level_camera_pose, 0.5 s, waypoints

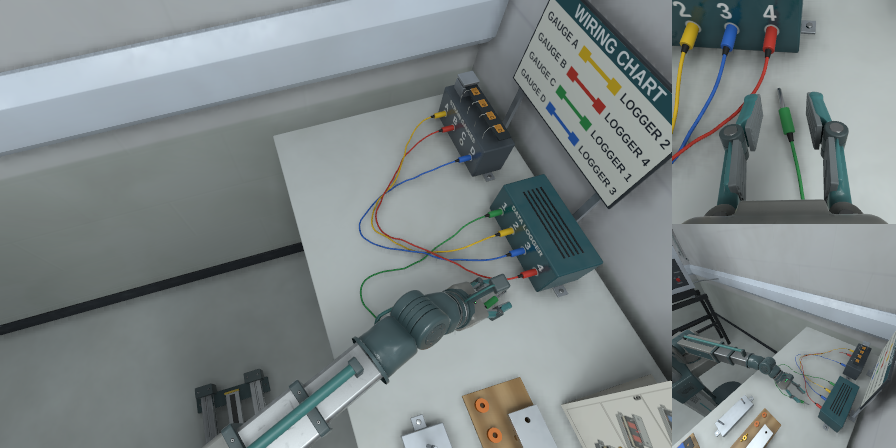R 284 741 223, 76 56 33, 39 0 -92, 40. Base. Camera 804, -3 89 46, 100 4 0
R571685306576556533539500408040 B500500500

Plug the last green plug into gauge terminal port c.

R571686305577555533539500408040
